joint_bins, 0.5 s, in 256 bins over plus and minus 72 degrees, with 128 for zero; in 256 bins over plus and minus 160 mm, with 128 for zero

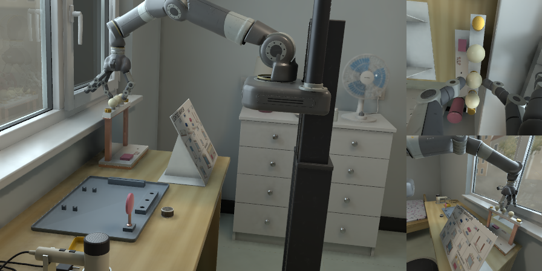R joints 6 65 -38 57 14 81 -64, 725 -281 287, 0 0 -100, 100 3 0, 37, tips 0 -31 176, 30 125 156, 0 29 178, -30 121 160. Torso joints 904. Base. Camera 86 1724 653, 12 -96 -25, -99 -14 5

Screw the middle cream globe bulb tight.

127 129 126 128 130 129 137 21 128 131 127 128 128 128 128 124 127 128 128 128 128 128 128 128
